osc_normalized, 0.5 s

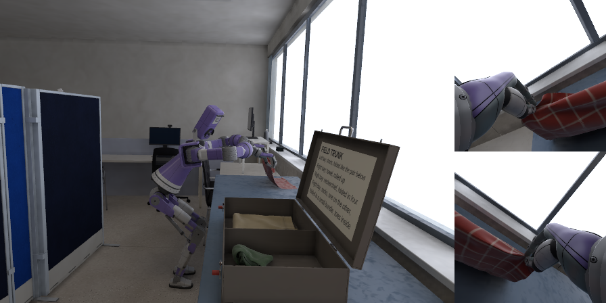R 667 -113 165, 41 0 -91, 91 0 41, 0, tips 16 42 122, 21 55 125, 4 54 124, -13 51 122. L 647 202 199, 46 9 -89, -87 -16 -47, 0, tips 15 -43 123, 22 -54 126, 4 -53 125, -13 -48 122. Base. Camera 307 -2293 543, 1 99 -12, 100 -1 3

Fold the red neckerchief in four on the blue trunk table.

[-0.282, -0.015, -0.256, -0.001, 0.251, 0.031, 0.99, 0.000, 0.000, 0.000, 0.000, 0.000, 0.000, 0.000, 0.000, 0.000, 0.000, 0.000, 0.000, -0.292, -0.018, -0.263, -0.046, 0.238, -0.030, 1.00, 0.000, 0.000, 0.000, 0.000, 0.000, 0.000, 0.000, 0.000, 0.000, 0.000, 0.000, 0.000, 0.000, 0.000, 0.000]
